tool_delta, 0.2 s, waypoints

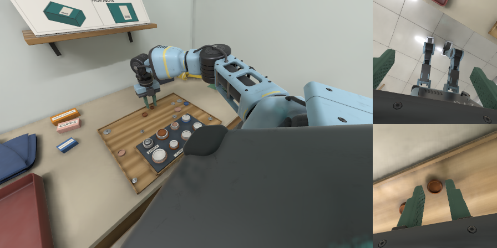R -189 403 546, -1 100 -1, 82 1 57, 31. L -240 116 -82, 0 100 0, 51 0 86, 110. Base. Head -60 45. Camera 436, 0 71 70, 100 0 0

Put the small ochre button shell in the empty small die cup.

R500500508501501501500 L500500500 B500500500 E500500
